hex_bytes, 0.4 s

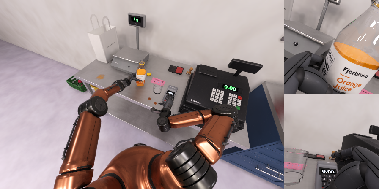R 163 600 443, -13 54 83, 70 -54 46, 81, tips 13 -10 103, 18 89 104, 3 90 105, -11 90 102. L -18 575 648, 92 30 23, 23 4 -97, 63, tips 11 1 106, 17 -75 107, 3 -74 105, -11 -75 102. Camera 678, 0 78 63, 100 0 0

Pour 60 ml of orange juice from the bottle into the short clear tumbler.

7FF8007FF8008008000008008008008008008008008008008008008008998217CB9DF67E95A67C800800800800800800800800800800800800
